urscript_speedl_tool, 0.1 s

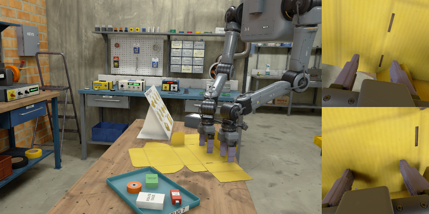R 246 468 1274, 0 100 0, -22 0 98, 94. L 312 447 1103, 1 100 0, -23 0 97, 62. Base. Camera 482, 1 20 98, 100 -3 0

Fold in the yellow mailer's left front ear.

speedl(in_tool([0.000, 0.000, 0.000, 0.00, 0.00, 0.00]), a=5) # right
rq_move(0) # right
speedl(in_tool([-0.059, 0.052, 0.020, 0.00, 0.00, 0.00]), a=5) # left
rq_move(86) # left
set_base([0.000, 0.000, 0.00])
